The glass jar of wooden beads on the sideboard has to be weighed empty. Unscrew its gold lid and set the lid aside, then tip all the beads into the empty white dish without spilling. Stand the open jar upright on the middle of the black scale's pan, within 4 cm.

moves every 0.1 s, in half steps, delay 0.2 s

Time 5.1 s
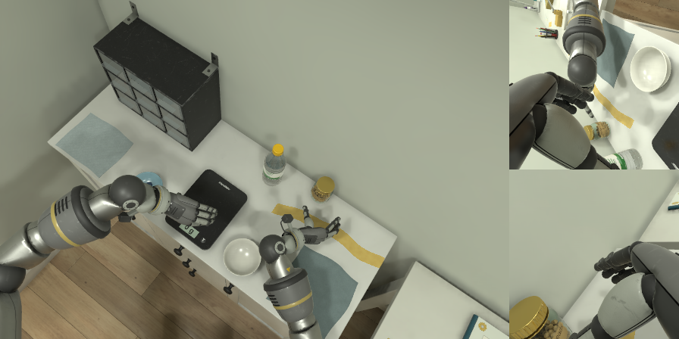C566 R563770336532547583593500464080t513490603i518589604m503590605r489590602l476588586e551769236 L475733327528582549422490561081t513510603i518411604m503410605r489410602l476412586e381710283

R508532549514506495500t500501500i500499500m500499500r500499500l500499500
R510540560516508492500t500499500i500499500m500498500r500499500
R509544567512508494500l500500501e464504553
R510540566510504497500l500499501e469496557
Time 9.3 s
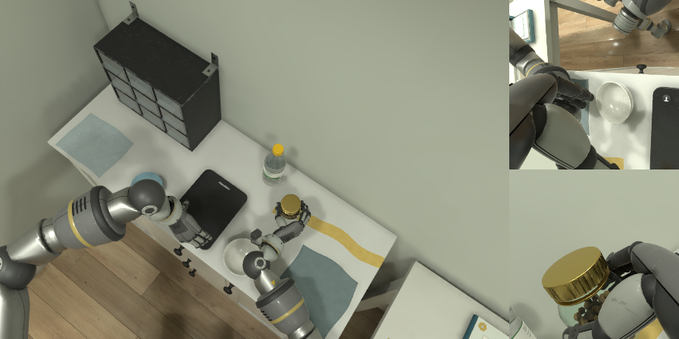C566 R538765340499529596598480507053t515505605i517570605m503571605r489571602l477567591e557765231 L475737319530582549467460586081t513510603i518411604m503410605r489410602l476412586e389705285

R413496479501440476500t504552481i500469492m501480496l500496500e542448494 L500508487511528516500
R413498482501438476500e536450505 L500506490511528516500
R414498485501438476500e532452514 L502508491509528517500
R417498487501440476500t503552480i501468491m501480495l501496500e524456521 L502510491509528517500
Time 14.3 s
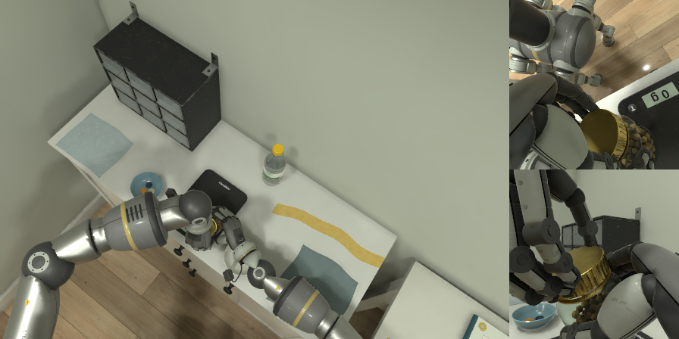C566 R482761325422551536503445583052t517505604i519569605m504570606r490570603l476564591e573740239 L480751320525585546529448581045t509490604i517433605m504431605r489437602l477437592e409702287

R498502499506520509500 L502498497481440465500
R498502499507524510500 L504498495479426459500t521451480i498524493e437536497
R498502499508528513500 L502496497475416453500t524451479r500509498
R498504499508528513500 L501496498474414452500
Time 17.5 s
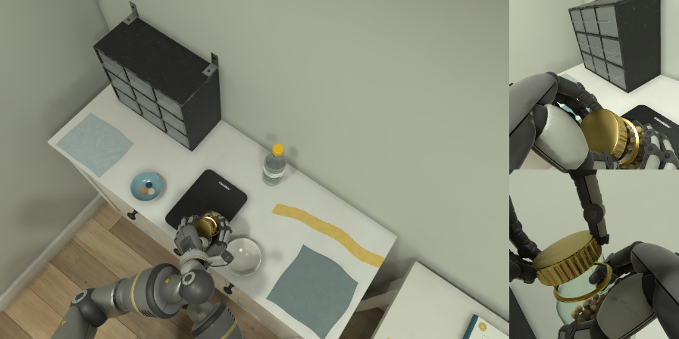C566 R484761326485499599589456513052t519505604i516569605m503569606r489569602l475562591e521786224 L480747318526585546564520426045t511490604i520433605m503431606r489437602l477437592e415754270

R508504499487502490500 L462472544493532530500e440454545
R518506493481504483500 L454496573490542533500e407432560
R535506484476504479500 L459518587487544530500e400424552
R545504477473504477500 L464534591487542528500e417434537
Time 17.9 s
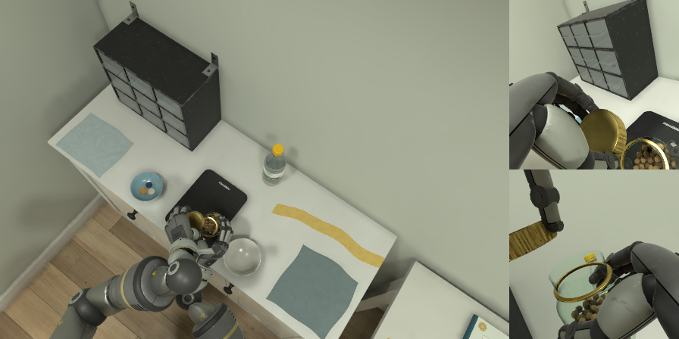C566 R485762326486506599587453515052t519505604i516569605m503569606r489569602l475562591e522786223 L473742323520590538548525416045t512490604i516433605m502432606r489438602l477437592e414754270

R549502472473504477500 L467542590485538523500e443456519
R553502470473504477500 L469552587485536519500e466476509
R556502470473504477500 L470558585487536518500
R555504467473506477500r501493499l502497500 L473564582486536515500
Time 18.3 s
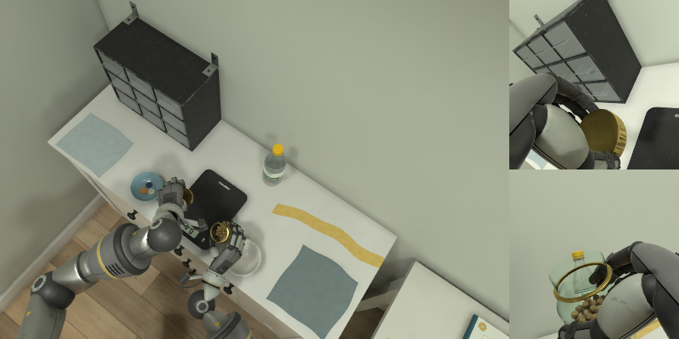C566 R495763321492527596578442523052t519505604i516569605m503569606r489569602l475562591e530783217 L465749342511597523516521404045t512490604i516433605m502432606r489438602l477437592e397741278

R555504467473506477500 L475568579486534512500
R555504467473504477500e560464478 L479574574487532510500
R554506466473504477500e560458480 L481580568487528510500
R551508469474504475500 L486584558488524509500e540480510
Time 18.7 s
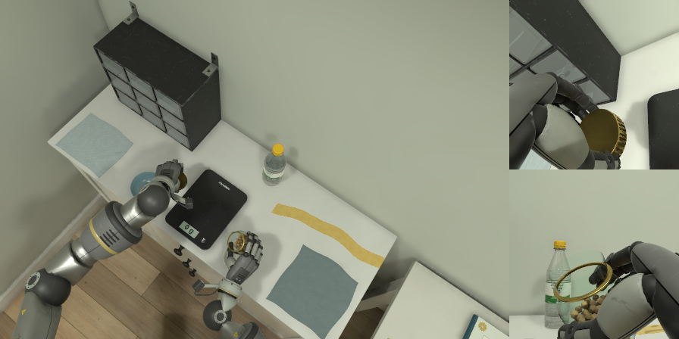C566 R507765314501547588569435533052t520505604i516569605m503569606r489569602l475562591e541777210 L459763359505599511489511401045t512490604i516433605m502432606r489438602l477437592e395738280

R549508469474504475500 L488582546491520506500e544472511
R542514471471506475500 L490578533494512501500e540480507
R535516477473506477500 L494566521e536488502
R526518482476504479500 L497550510e527496501
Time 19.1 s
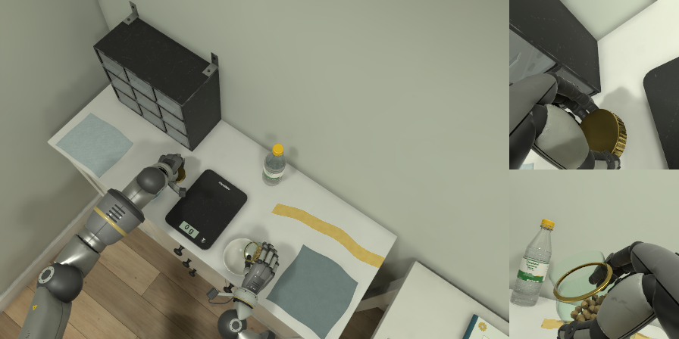C566 R518767306514562577557431545051t520505604i516569605m503569606r489569602l475561591e553768206 L456780370500600502473502404045t512490604i516433605m502432606r489438602l477437592e403733282

R516518489481504483500 L499534504502500501500e520498500
R505518494484502488500 L499524502e513502500
R498514499487502490500 L502516501e508504499
R497506500 L501510498e507504498
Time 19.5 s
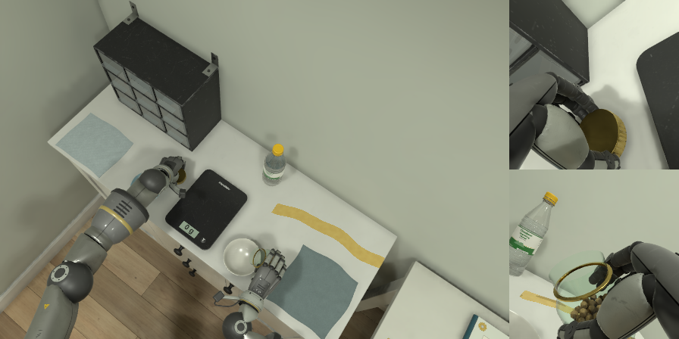C566 R523772303526571565549432555051t520505604i516569605m503569606r489569602l475561591e558764205 L455790372500600502472502404045t512490604i516433605m502432606r489438602l477437592e409732282

R499502502 L500510500e506502499
Le503500500
hold
hold
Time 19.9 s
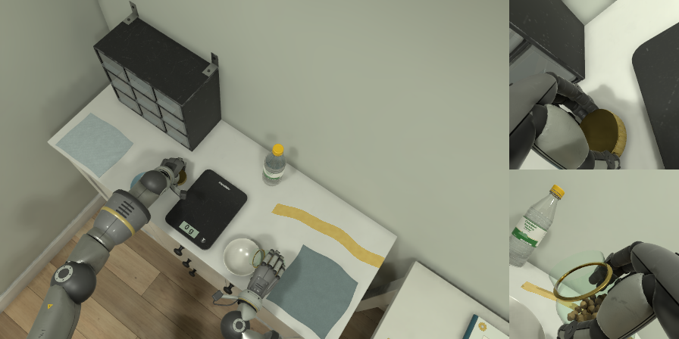C566 R523773303528573562547433557051t520505604i516569605m503569606r489569602l475561591e557765207 L455792372500600503472503404045t512490604i516433605m502432606r489438602l477437592e411732282

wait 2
Lt502469492i500518496m502512497r501504499
Lt500494500i500503500m500502500r500501500
Lt500501500i500499500m500499500r500499500l500499500
hold
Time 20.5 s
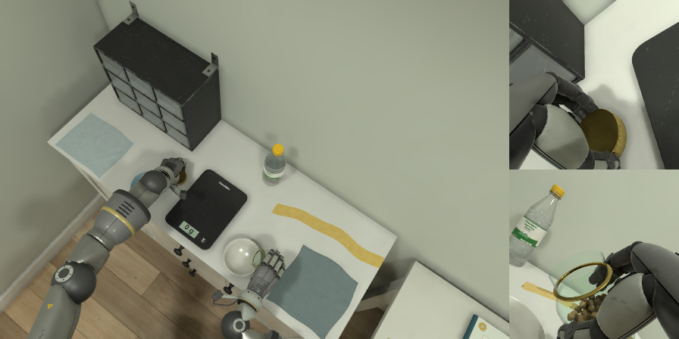C566 R523773303528573562547433557051t520505604i516569605m503569606r489569602l475561591e557765207 L455792373500600503472503404045t512490604i516432605m502431606r489438602l477437592e411732282

Lt500499500i499499500m500499500r500498500l500498500
Lt500499500m500499500l500498500
Lt500503499i499496500m500496500r500495500l500495500
Lt500506499i500492500m500493500r500491500l500490500
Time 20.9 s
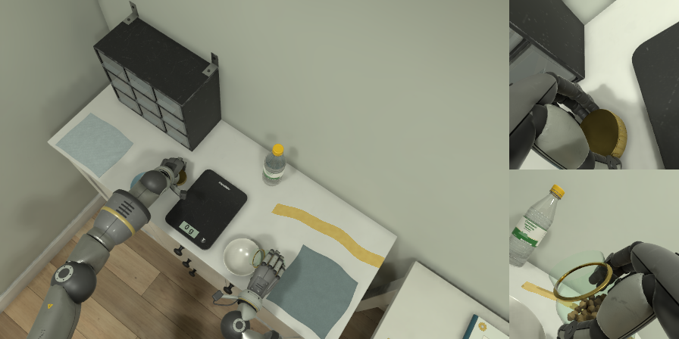C566 R523773303528573562547433557051t520505604i516569605m503569606r489569602l475561591e557765207 L455792373500600503472502404050t512493604i516430605m502430606r489436602l477436592e411732282

Lt500508500i501489500m501491500r501489500l500488499
Lt500507501i502490500m501490500r501489500l500490497
Li501495500m501494500l500494498
Lt500501500i501499500m500498499
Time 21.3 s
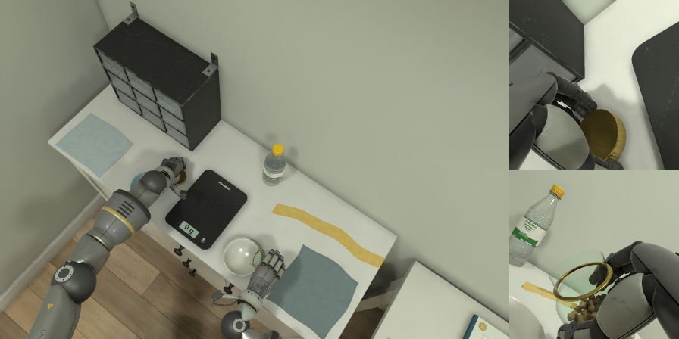C566 R523773303528573562547433557051t520505604i516569605m503569606r489569602l475561591e557765207 L455792373500600503472503404063t512498604i516422605m502423606r489427602l477425592e411732282

R498500499498500496500 L500494500i500502500m500501499
R498500499492500484500 L498480499i500502500m500502500
R497500500488500473500 L494464501t500499500i500502500m500502500
R493498502487500468500 L488448503501498498500m500502500
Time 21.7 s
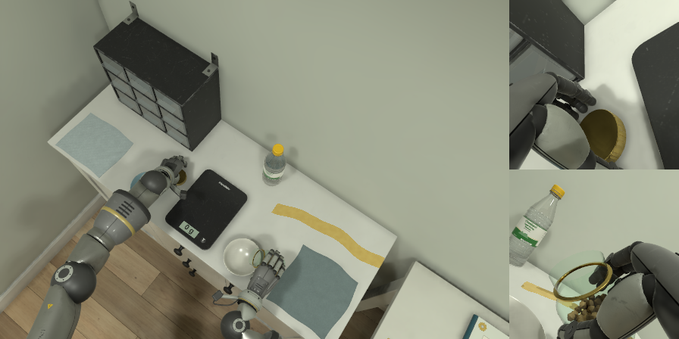C566 R523773303529573562547433558051t520505604i516569605m503569606r489569602l475561591e557765207 L455792372500600503472503404071t512502604i517418605m503418605r490420602l477420590e411732282

R492498504485500466500 L479432504507496498500i500501500e444472508
R489498504485498466500 L461422508518494496500e418472505
R486498505484498465500 L446422512529492495500e407480497
R489498504484500465500 L433430515533488493500e406490489
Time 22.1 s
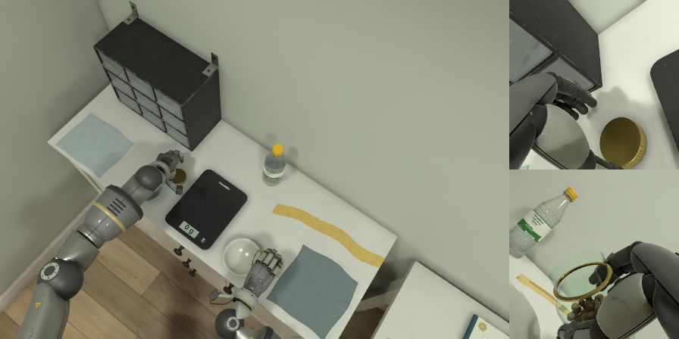C566 R523773303545570555531430564051t520505604i516569605m503569606r489569602l475561591e556767211 L453781373501600505473505404068t512501604i517420605m503420605r490420602l477419590e402728284

R489498504485500466500 L428434518536488492500
R489498504486500469500 L425440519537488491500
R489498504486500472500 L425442519536488492500
R490498503488500473500 L432446516530490493500
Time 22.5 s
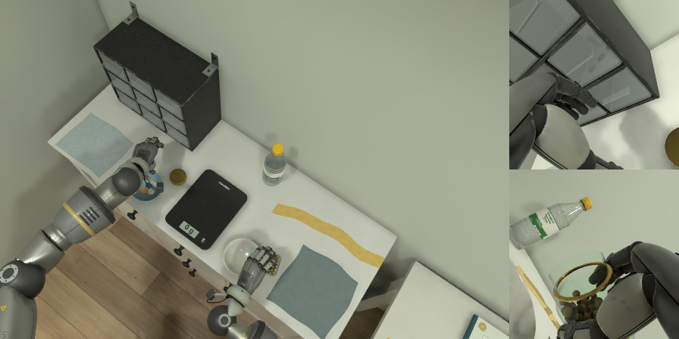C566 R521773304562562548513432572051t520505604i516569605m503569606r489568602l475561591e554769217 L440765377504596529481529406068t512501604i517420605m503420605r490420602l477419590e383725282

R490500503489500474500e493504520 L443452515524492495500
R492500504490500477500e494504521 L457462510517494498500
R492500504491500478500e492504517 L472472507510496497500
R490500503490500480500 L489488504504498498500
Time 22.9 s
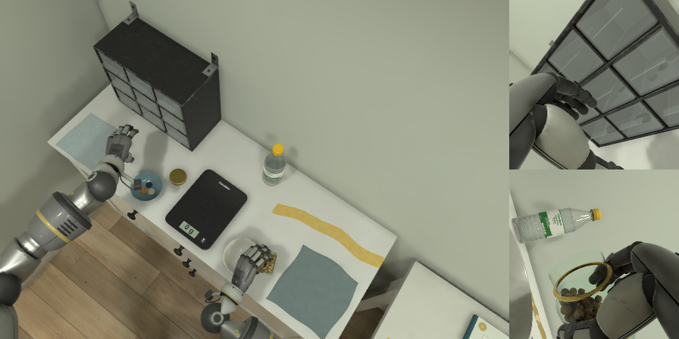C566 R519772304574552543499438578051t520505604i516569605m503569606r489568602l475561591e552771221 L425753381506587550490550414068t512501604i517420605m503420605r490420602l477419590e371727277

R493498502492500481500
R493498502492500481500
R492498504491502483500 L500500500
R489498504492502484500
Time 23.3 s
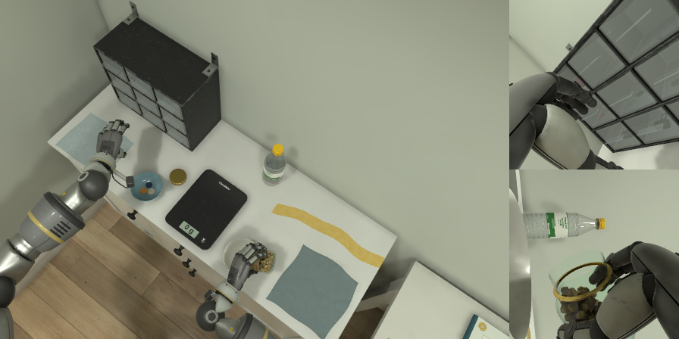C566 R518772305581543539490444582051t520505604i516569605m503569606r489568602l475561591e550772224 L422750382506584554492554416068t512501604i517420605m503420605r490420602l477419590e369727276

R490496503493500482500
R490498503492500481500
R490498503492500481500
R490498503492500481500
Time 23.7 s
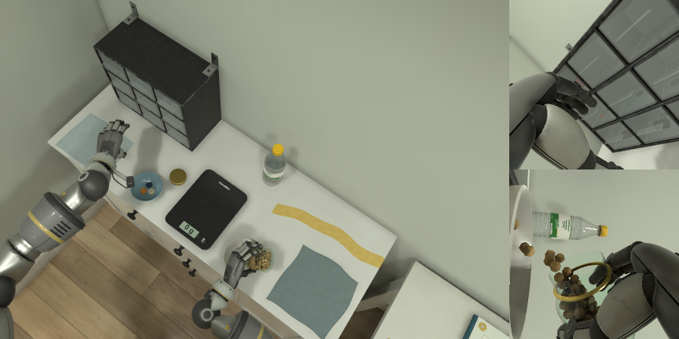C566 R516771305587534536484451585051t520505604i516569605m503569606r489568602l475561591e548773226 L422750382506584554492554416068t512501604i517420605m503420605r490420602l477419590e369727276

R492498504492500481500
R492496504493502482500
R490496503493502482500
R490496503492500481500
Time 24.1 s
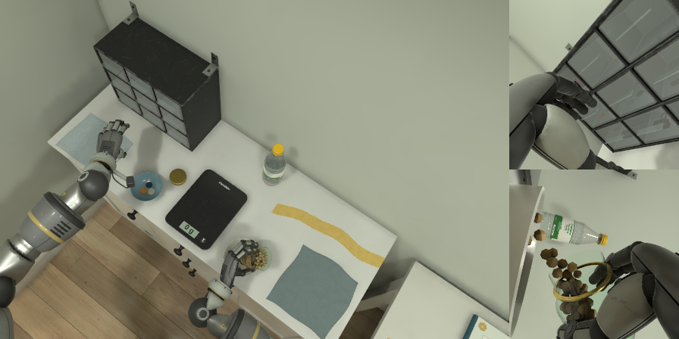C566 R514770306591524535477459588051t520505604i516569605m503569606r489568602l475561591e546774228 L422750382506584554492554416068t512501604i517420605m503420605r490420602l477419590e369727276

R492496504492500481500e498498516
R492496504491500483500
R492496504491500483500
R490496503493502482500
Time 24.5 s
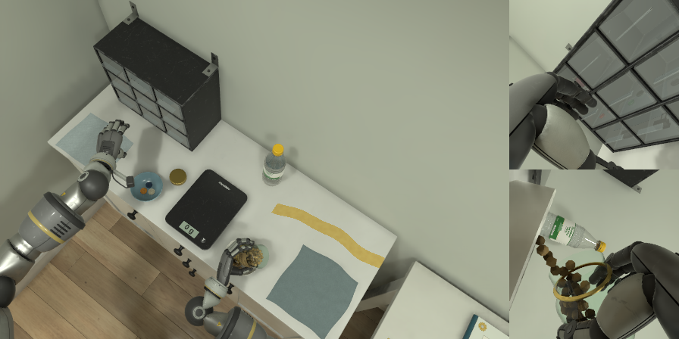C566 R512769307594513533473467590051t520505604i516569605m503569606r489568602l475561591e545775231 L422750382506584554492554416068t512501604i517420605m503420605r490420602l477419590e369727276

R492496504495502484500
R493496502494500485500
R493496502492500484500
R493498502494500485500
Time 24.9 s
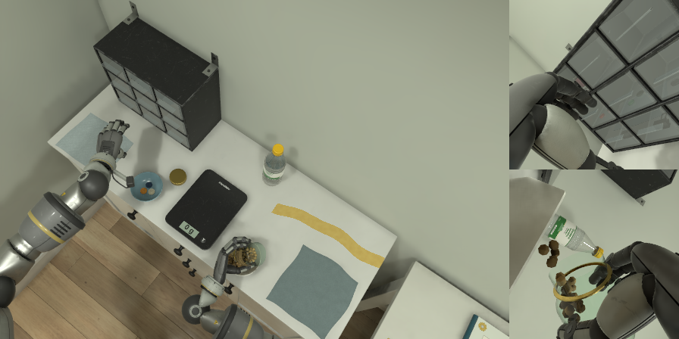C566 R510768308595502531470476592051t520505604i516569605m503569606r489568602l475561591e543775233 L422750382506584554492554416068t512501604i517420605m503420605r490420602l477419590e369727276

R493498502496500489500
R496498502496500492500
hold
R500500500500500497500
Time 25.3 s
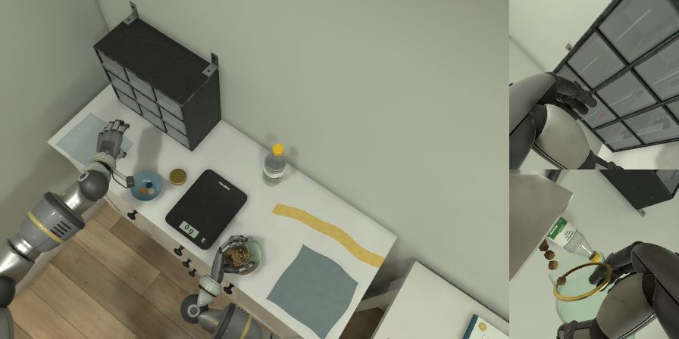C566 R509767308595494532468483593051t520505604i516569605m503569606r489568602l475561591e543775234 L422750382506584554492554416068t512501604i517420605m503420605r490420602l477419590e369727276

R500500500500500497500
hold
hold
R498500499
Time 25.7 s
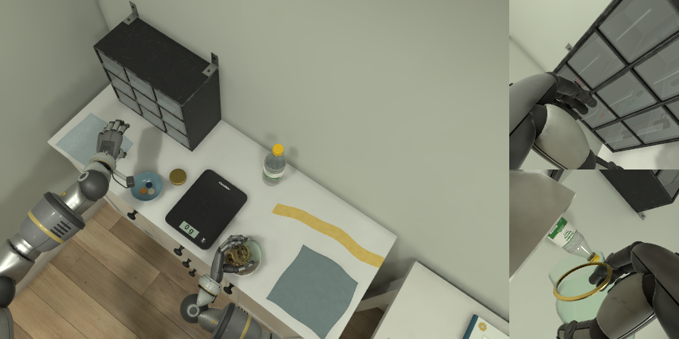C566 R509767308594491532467485593051t520505604i516569605m503569606r489568602l475561591e543775234 L422750382506584554492554416068t512501604i517420605m503420605r490420602l477419590e369727276

hold
hold
hold
R499492502503500510500
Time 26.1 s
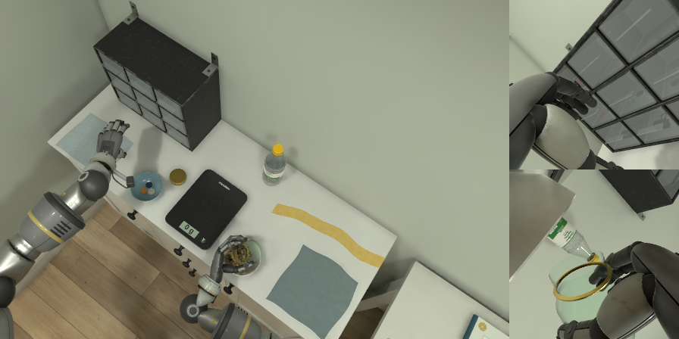C566 R509767308594491532467485593051t520505604i516569605m503569606r489568602l475561591e543775234 L422750382506584554492554416068t512501604i517420605m503420605r490420602l477419590e369727276

R498482503507500523500
R497474508512500537500
R492472514514500548500e482508514
R487472520518498556500
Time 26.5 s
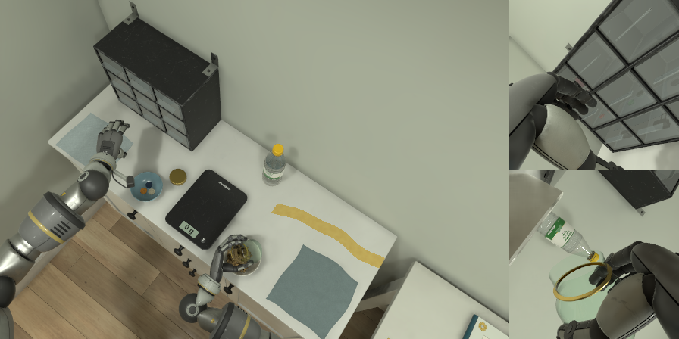C566 R508766308595498532469481593051t520505604i516569605m503569606r489568602l475561591e542776235 L422750382506584554492554416068t512501604i517420605m503420605r490420602l477419590e369727276

R484474528520498563500
R481478531520498566500
R480482533520498566500
R479488534522498564500e462512514
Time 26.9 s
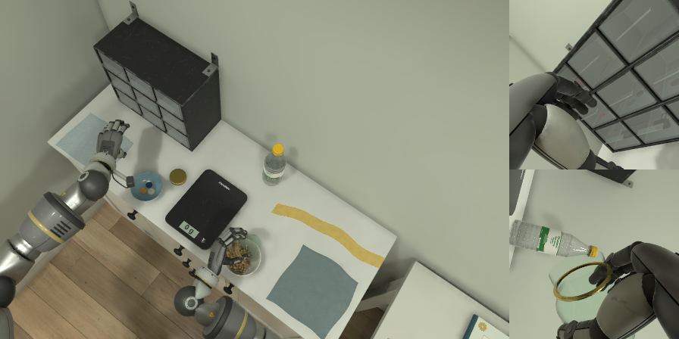C566 R506761313588532534481459589051t520505604i516569605m503569606r489568602l475561591e536778237 L422750382506584554492554416068t512501604i517420605m503420605r490420602l477419590e369727276

R479492537522498564500e463510512
R478494539519498565500e461512508
R477496540520498566500e459512504
R477500540520498566500e463510499
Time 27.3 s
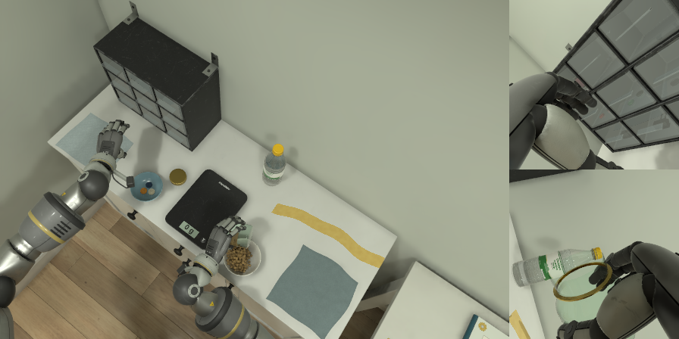C566 R501759321564564542504442581051t520505604i516569605m503569606r489568602l475561591e527781240 L422750382506584554492554416068t512501604i517420605m503420605r490420602l477419590e369727276

R477506540522498564500e464510495
R477508540522498564500e464510491
R476512542519498565500e464510488
R477514543520498566500e471506488
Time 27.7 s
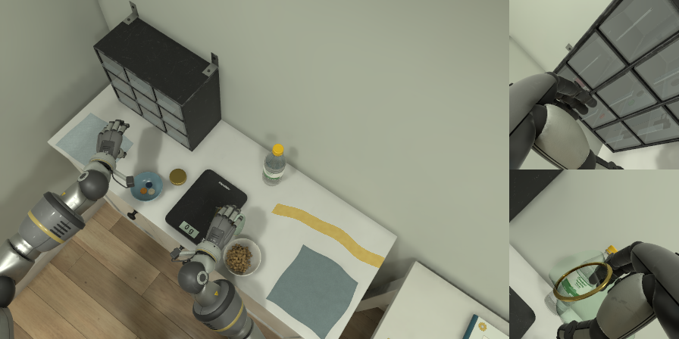C566 R494760330527580554533440572051t520505604i516569605m503569606r489568602l475561591e519784240 L422750382506584554492554416068t512501604i517420605m503420605r490420602l477419590e369727276

R476518542520500566500e495502494
R477524540522500564500e500502493
R477528540522498564500e506502492
R477534537520498563500e500502487
